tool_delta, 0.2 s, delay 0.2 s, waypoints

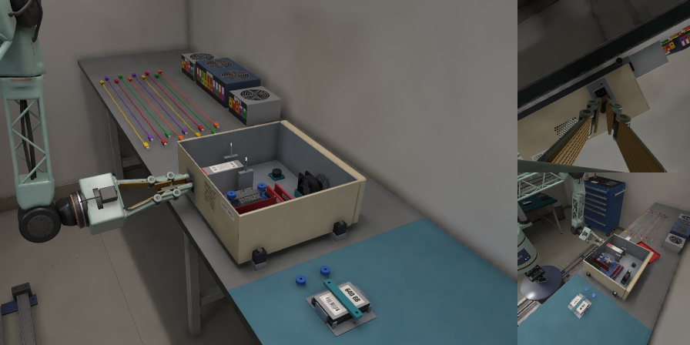R -172 628 959, 87 0 49, -40 -58 71, 13. Base. Camera 1512, 2 52 85, 100 -5 0

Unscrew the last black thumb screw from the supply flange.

R498493496500499428495 B500500500
